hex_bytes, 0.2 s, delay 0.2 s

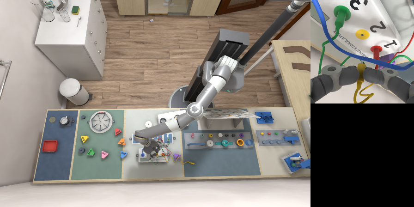R 53 1373 64, 42 84 -36, 61 4 79, 5, tips 0 -17 159, 30 94 176, 0 11 161, -30 94 176. Base. Camera 2279, 3 94 33, 100 -3 0

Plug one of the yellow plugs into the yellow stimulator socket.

7FA7FF7FE7F97F7809FFF8007BA8418007C381880086B86F8007BD81E800800800
